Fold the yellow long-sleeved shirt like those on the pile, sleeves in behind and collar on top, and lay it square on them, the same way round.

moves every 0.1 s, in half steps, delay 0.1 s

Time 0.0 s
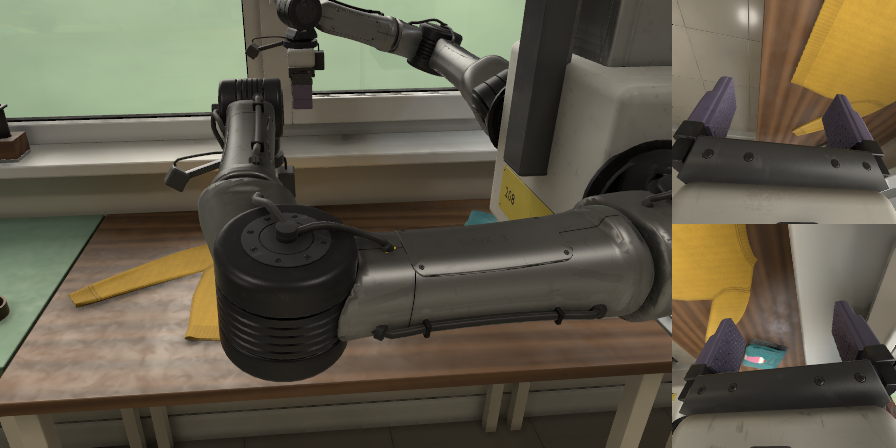C527 R482572536500600500492500600094e555550563 L474587410500600500493500600094e489552330

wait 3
R500502500e503494501 L500502500e500496500
Re503488501 Le499492498
Re505486502 Le499490498
Re505484502 Le499490498
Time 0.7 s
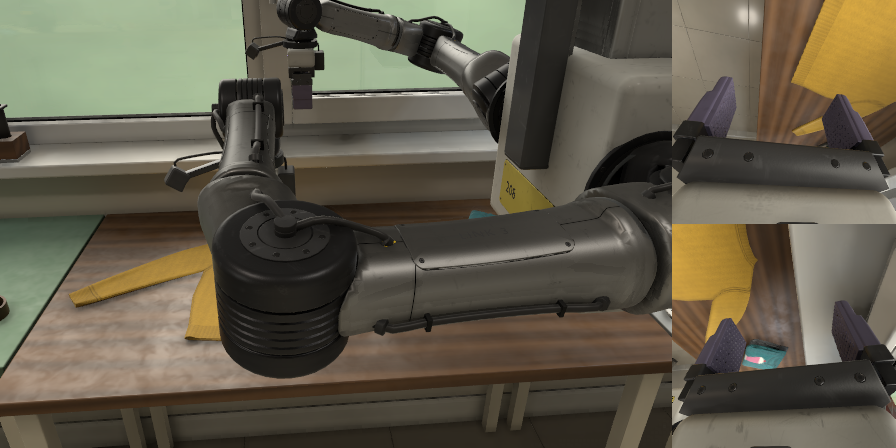C527 R482572536500600500492500600094e555548563 L474587410500600500493500600094e489551330

Re505480502 Le501488497
Re505478502 Le501484497
Re505476502 Le501484497
Re507472501 Le502482499
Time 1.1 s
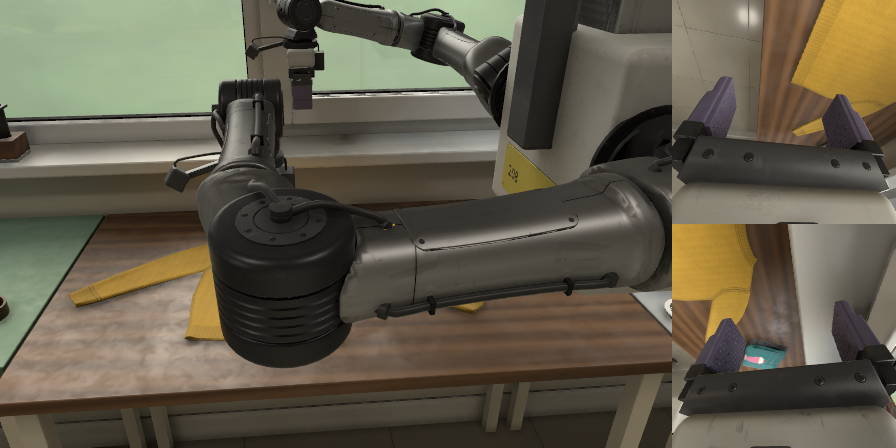C527 R482572536500600500492500600094e556544563 L474587410500600500493500600094e489549330

Re507470501 Le502482499
Re505470502 Le502482499
Re504470500 Le502482499
Re504468500 Le502482499
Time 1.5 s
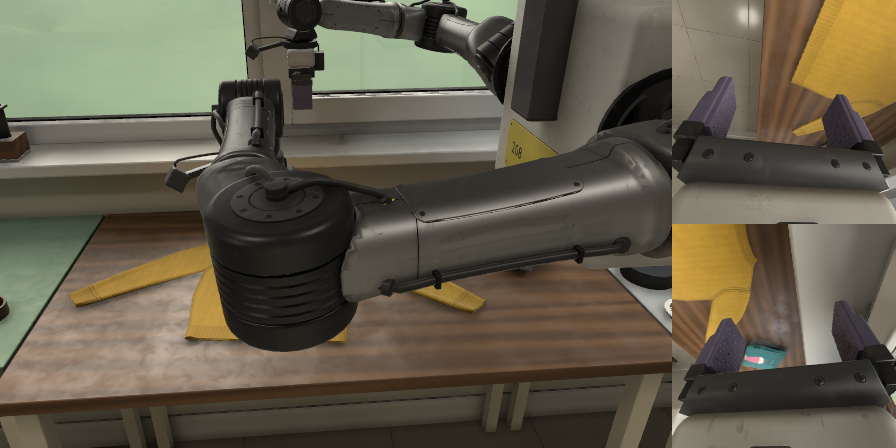C527 R482572536500600500492500600094e558538563 L474587410500600500493500600094e489545330

Re504466500 Le502482499
Re503466501 Le503482501
Re503466501 Le503482501
Re502466499 Le503482501
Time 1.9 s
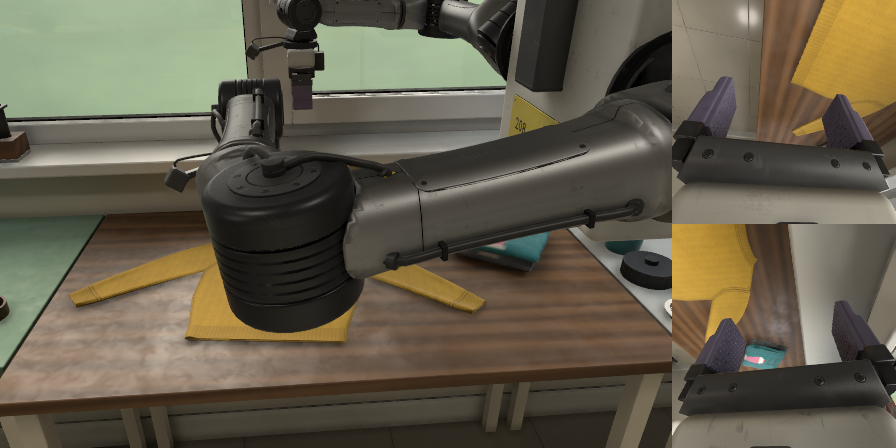C527 R482572536500600500492500600094e558529563 L474587410500600500493500600094e490540330

Re500464500 L500498500e503482501
R500498500e500468500 Le503484501
Re500476500 Le503488501
Re500482500 Le503490501
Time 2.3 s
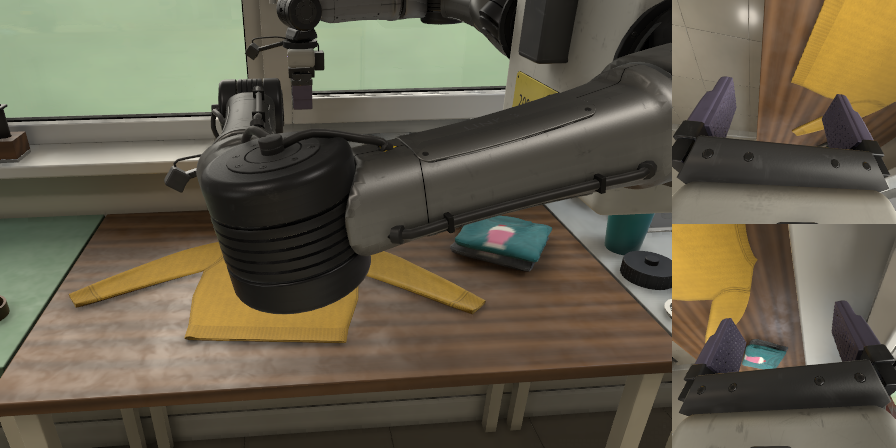C527 R482572536500600500492500600094e559522563 L474587410500600500493500600094e491537330

L500498500
hold
hold
hold
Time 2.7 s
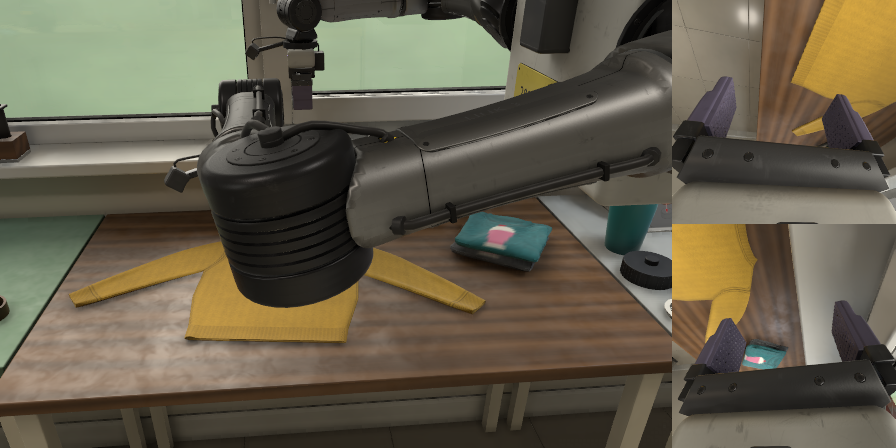C527 R482572536500600500492500600094e558521563 L474587410500600500493500600094e491536330

hold
R509502491500494500460 L506502504500508500460
R517508480500486500460e507504501 L513504509500516500460
R522512473500482500460e510504502 L517508512500520500460
R522514473500480500460e510504502 L518510513500522500500
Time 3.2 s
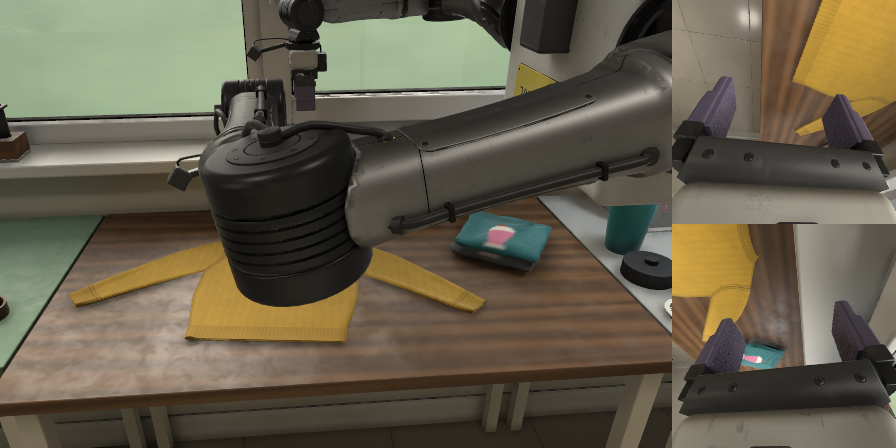C527 R483573534500600500488500599091e559522563 L475587410500600500498500600094e491536330

R526516471500478500460e511504504 L518512513500526500460
R527518469500476500500 L521512514500528500463
R529522468500476500500 L521514514500528500500
R528524466500474500500 L521516516500530500500
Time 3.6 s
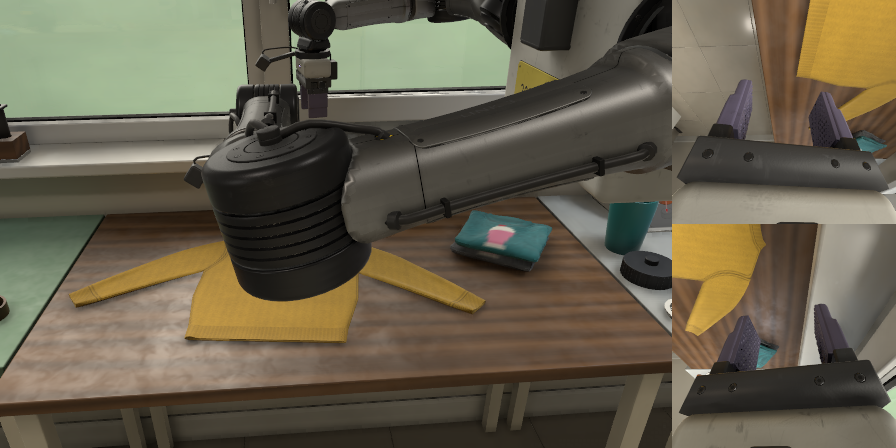C527 R489576528500600500472500596055e562523564 L479590413500600500516500599058e490537333

R530526465500472500500e506498504 L521518516500532500500
R531530464499470498500e503496501 L522522518500534500500
R531534464499470498500e501496502 L524524517500534500500
R530534465498470501500e497496504 L526526516500536500500
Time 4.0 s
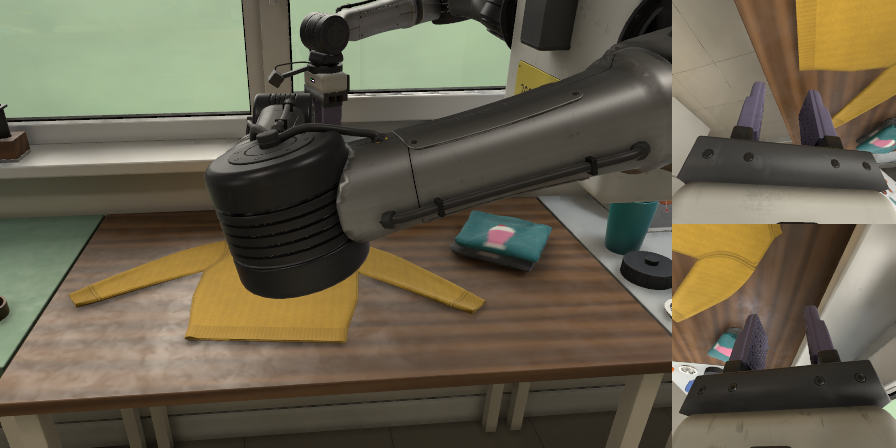C527 R496583519500600501451500587042e563523564 L484594417500600500542500591039e490539337

R530536465498468501500e496494500 L523528515500536500500
R530540467500468500500 L521530516500536500500
R528542466500468500500 L521530516500538500500
R526544467500468500500 L523532515500538500500
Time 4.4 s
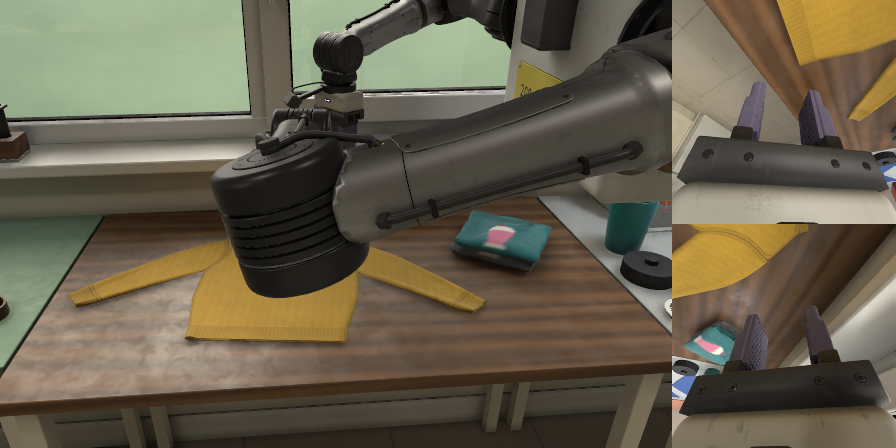C527 R502590513500600500434500575042e562522564 L488600420500600500562500579039e490541340

R525544470500466500500 L521534514500538500500
R526544471500466500500 L520534513500536500500
R524544472500468500500 L520534513500536500500
R522546473500470500500e470508493 L520534513500536500500
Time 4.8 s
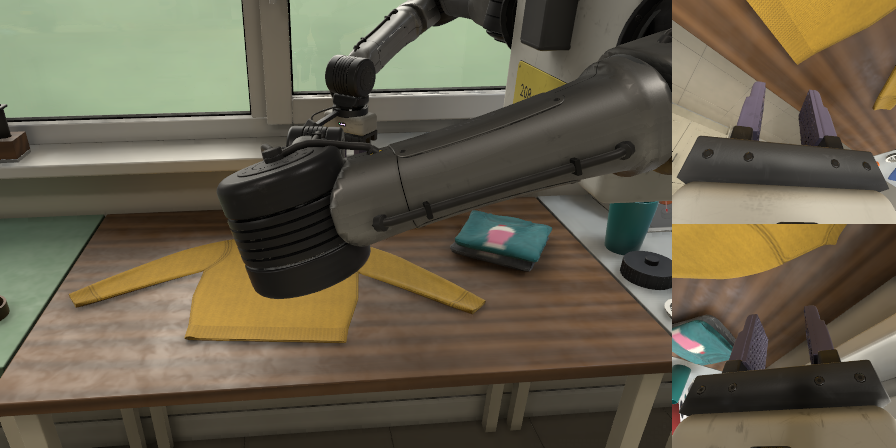C527 R508601506500600500416500554042e555522563 L493608424500600500583500556039e491545344

R520548477500470500500e470514495 L517536512500536500500e502510517
R519550479500470500500 L517538512500534500500e503510519
R517552480500472500500 L514538511500532500500e504514518
R513552482500474500500 L513540509500530500500e504514516
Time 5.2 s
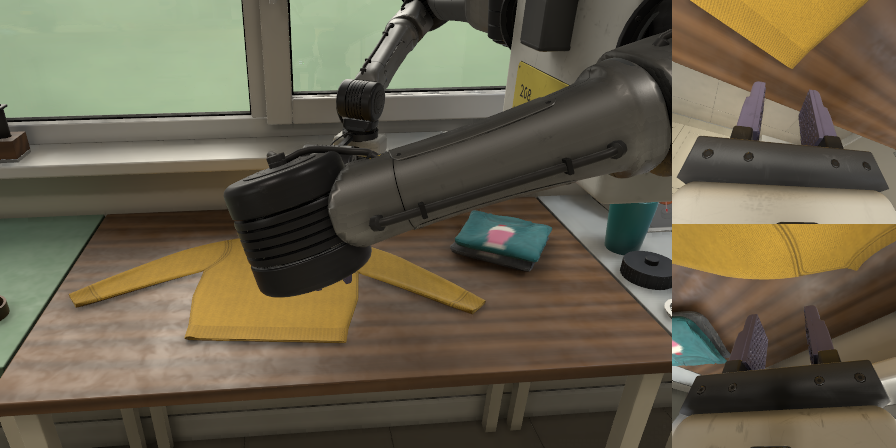C527 R512610501500600501407500537042e550524562 L497614426500600500594500535039e491547347

R513550482500474500500 L513538509500530500500
R513548485500476500500 L513538507500528500500
R512546487500478500500e475524490 L512536505500526500500
R510544488499480498500e482528491 L510534506502522499500
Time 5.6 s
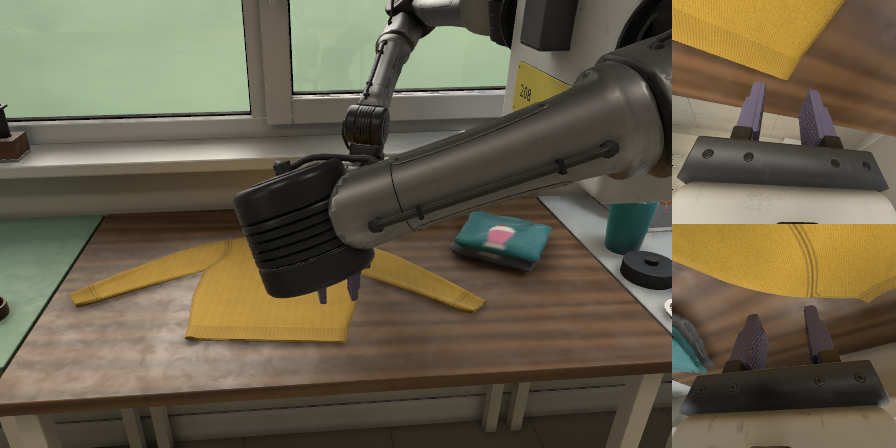C527 R514621498500600501402500519042e542528559 L499623428500600499599500514039e492550351

R509540491500482500500e487528491 L509530504500520500500
R507534492498484501500 L507526505500518500500
R504520496500490500500 L504516503500512500500
hold
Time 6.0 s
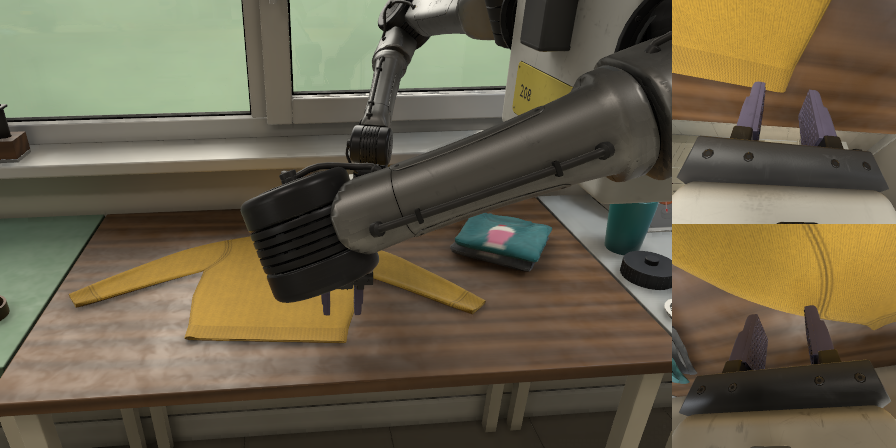C527 R517630496500600500400500504042e538534557 L501630429500600500600500497039e493554354

R499500498
R500500500
R500502500 L500500500
R500508500 L498506501
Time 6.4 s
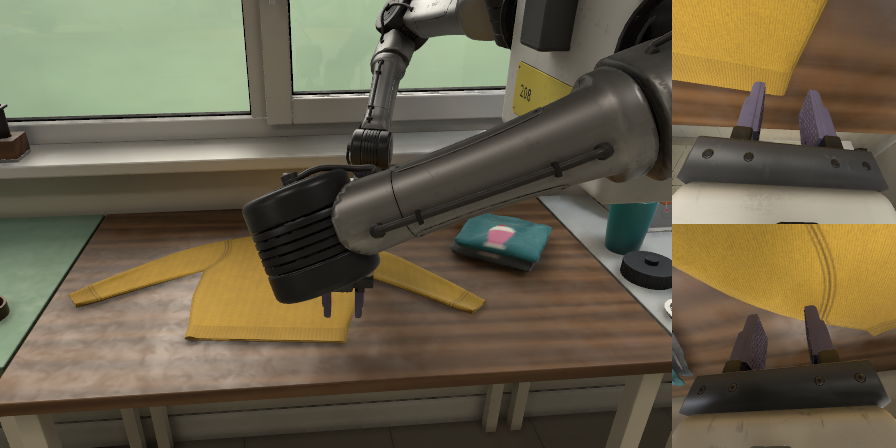C527 R517630495500600500400500504042e538534556 L501630429500600500600500496039e493554354

R499514498 L497514499
R497520499 L497520499
R497524499 L496524497
R497526499 L496526497
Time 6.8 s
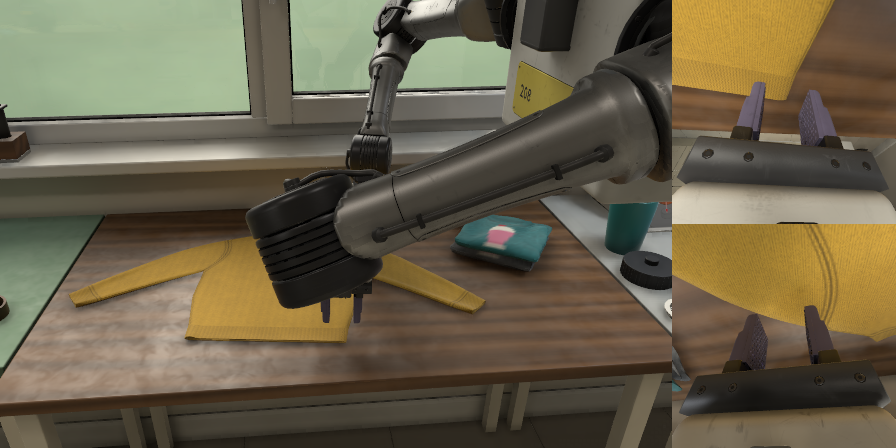C527 R516634495500600500400500503042e536536556 L501633429500600500600500496039e494555354

R498526501 L495528498
R499526498 L495528498
R497524499 L497526499
R497522499 L497522499
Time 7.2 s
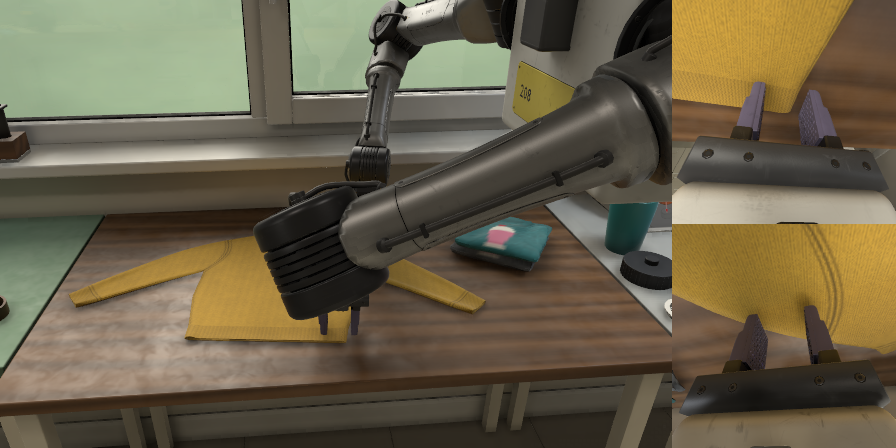C527 R516640495500600501400500504042e533539553 L500640429500600500600500496039e496559355

R500518500500502500500 L497516499
R500510500 L497510499
L500510496500502500500
R500510500500500500500
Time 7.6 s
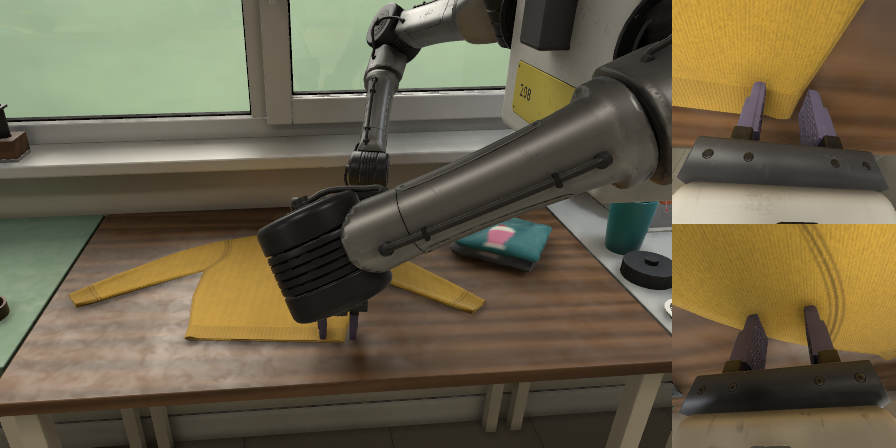C527 R516641495500600500400500504041e533540553 L499641429499600500600501496038e496560355

hold
R500508500500500500490 L500508496499500498489
R496506500500500500490 L494506496
R491504500500500500490 L490504498
R489504501 L492504497
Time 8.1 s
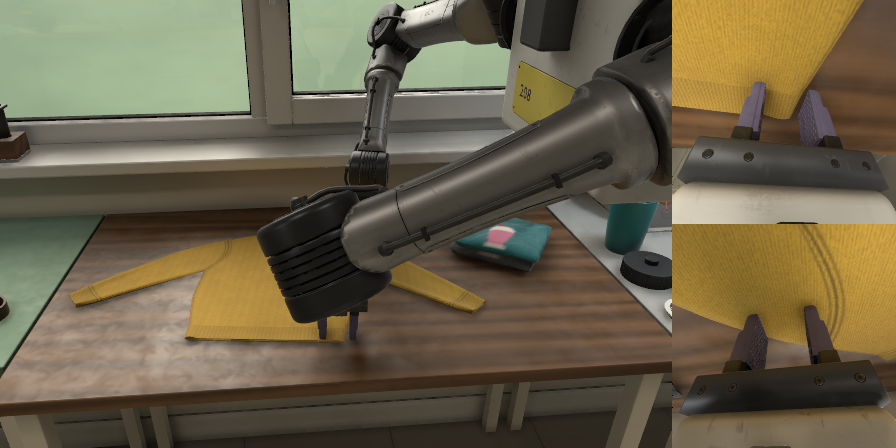C527 R515641495500600500400500504041e533540553 L499641429499600500600501496036e496560355

hold
hold
R503504501502500499497
hold
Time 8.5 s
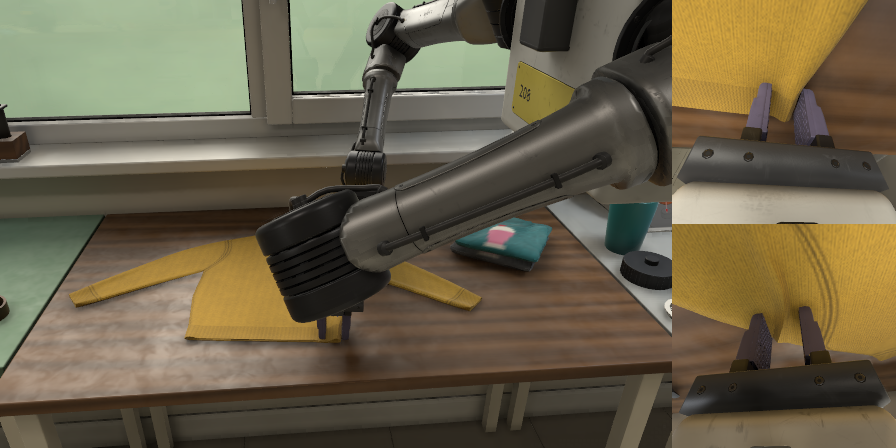C527 R514641495500600500400500504029e532540553 L498641429499600500600501495027e496560355

hold
R498504501500500500490 L496504497500500500490
R494504501 L492504497
R494504501500500500497
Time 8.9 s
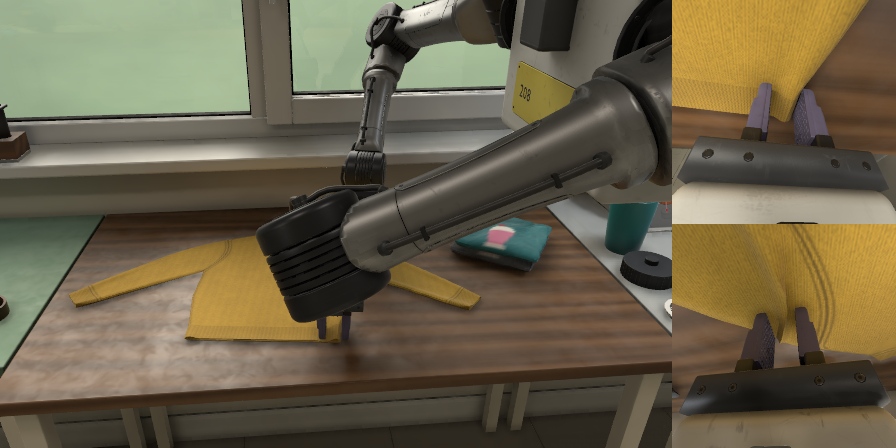C527 R513641495500600500400500504019e532540553 L497641429499600500600501495027e496559355

L496504497
R500504500 L501504497501498497497
hold
hold
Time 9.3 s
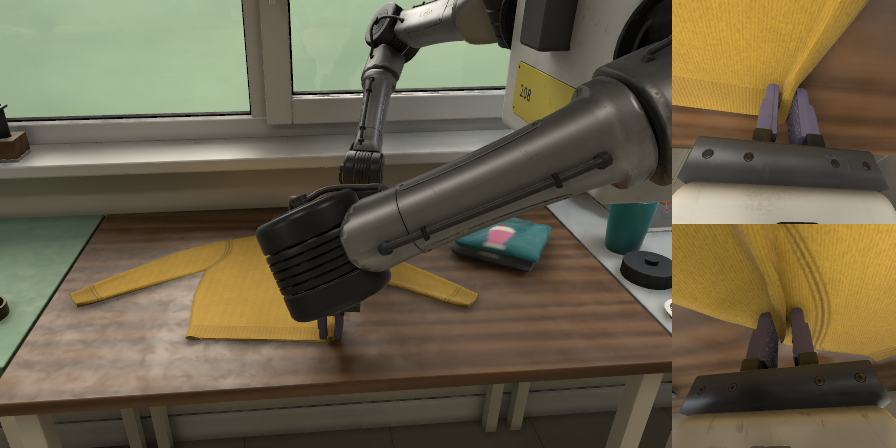C527 R513641495500600500400500504017e532540553 L496641429500600500600500496014e496560355

hold
R496504500502500499491 L496504497500500500493
R491504500502500499491 L493504499500500500493
R491504500500500500491 L495504498
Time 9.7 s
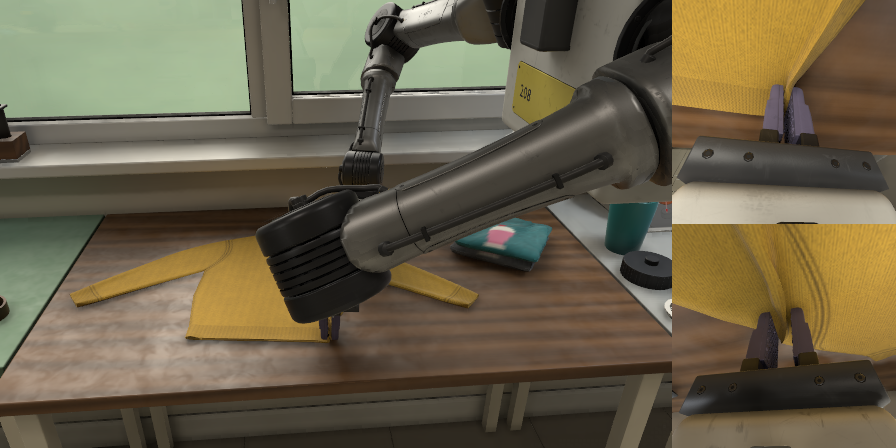C527 R512641495500600500400500504017e531540552 L496641429500600500600500496006e496559355

hold
hold
R501504502500500500495
hold
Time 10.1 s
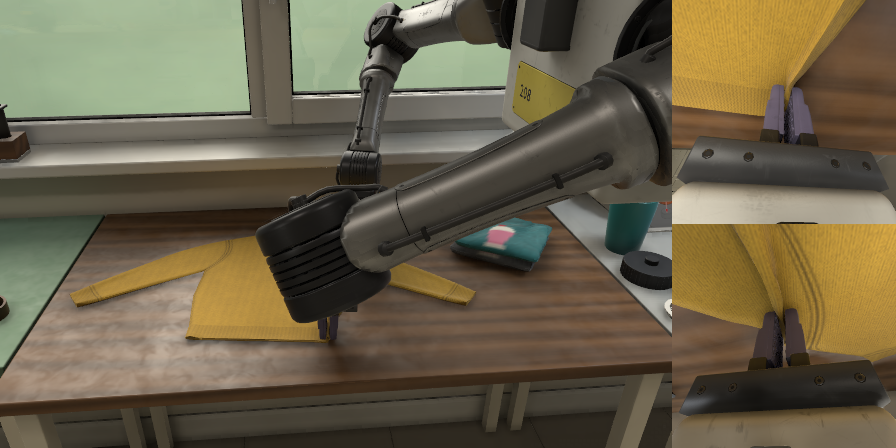C527 R511641495500600500400500504004e531540552 L495641429500600501600500496006e496559355

hold
R498494501501500497500 L499498498498500496500
R496482500502500495500 L498494496499500494500
R491474500501500493500 L496488497499500494495
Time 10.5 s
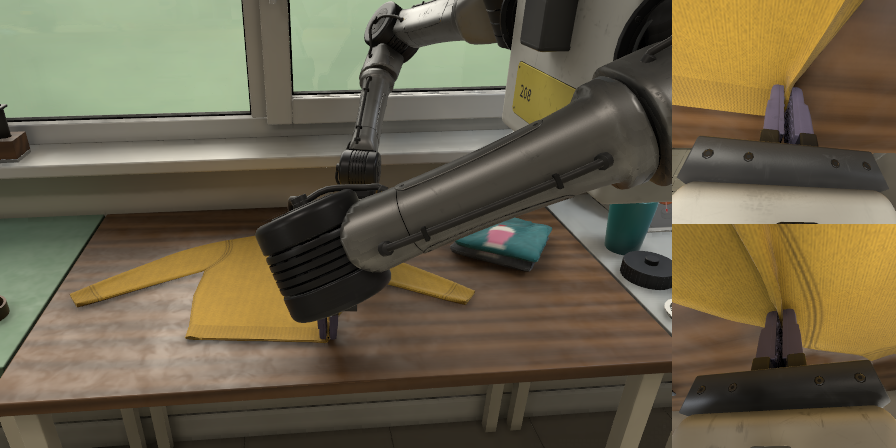C527 R511640495501600500400501504003e531539553 L495641429501600500600499496006e496559355

R489472501500502491500 L495486498499500494500
R486472503499500489500 L494484501500500491500e494486501
R484472504499500489500 L494486501499500489500
R481474503499500489500 L491488500499500489500
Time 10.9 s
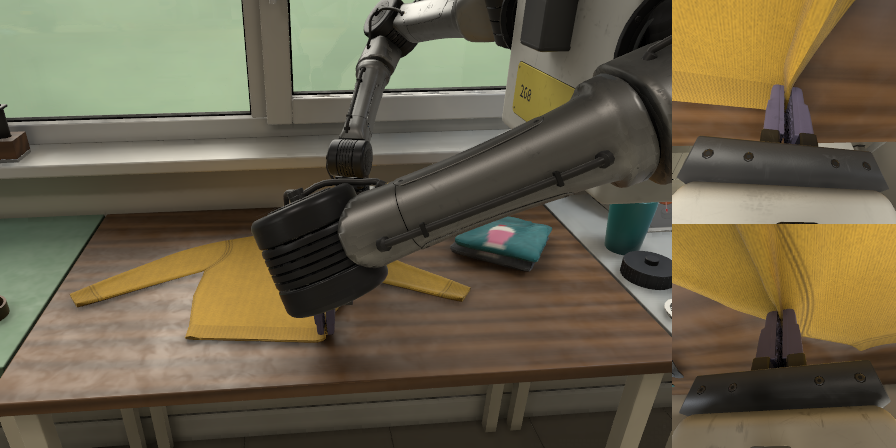C527 R508633495508600500400508504003e531536553 L494637428508600500600492496004e494557354

R479478502500500487500 L491490500500500487500
R472480503499500485500e474486488 L488490499499500485500
R465480502499500485500 L486492498498500483500
R462480504498500483500 L484492499498500483500
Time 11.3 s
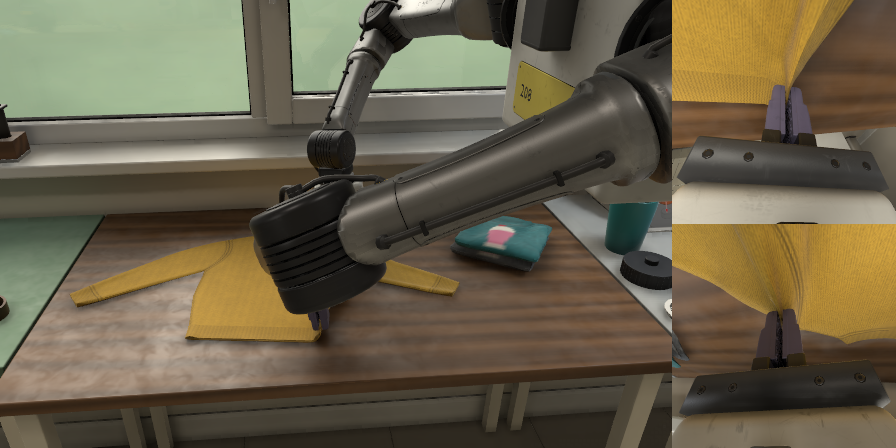C527 R502629496518598499402518504003e527533552 L492635428519598499598481496004e494557355

R462484504500500482500 L485494501498500483500
R462488504500500482500 L484496499498500483500
R462494504500500482500 L484498499500500482500
R462500504498500483500 L484500499500500482500
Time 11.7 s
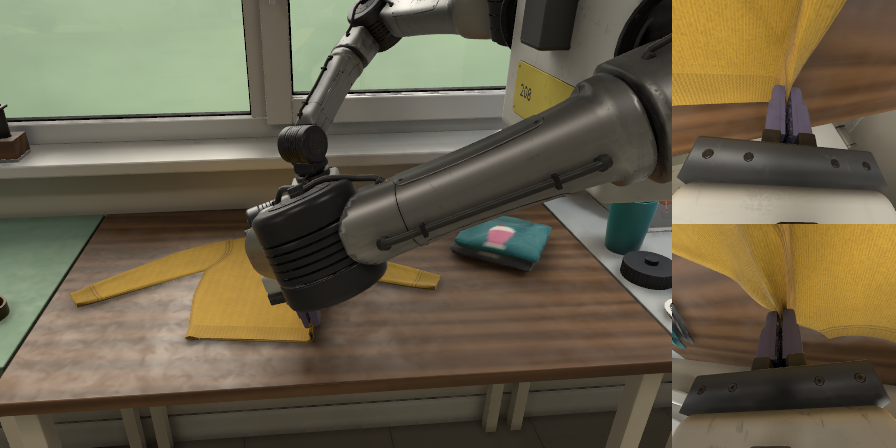C527 R494626497531595499405531504003e520532548 L488634428531595498595469496004e495558357

R462506501498500483500 L485502501500500482500
R464510500500500482500 L486502503498500483500
R465512502501500484500 L487504500499500485500
R470514502499500485500 L487506500499500485500
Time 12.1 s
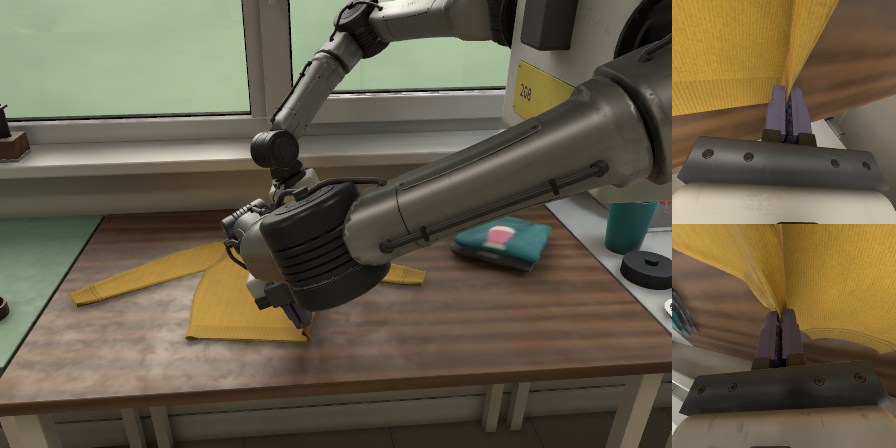C527 R486628497543590499410543504003e513535542 L485634428543590498590457496004e496560361

R471516501499500485500 L487506500499500485500
R474516502500500487500 L489506501498500487500
R474518502499500489500 L489506501499500489500
R479520502500500491500 L491506500500500491500
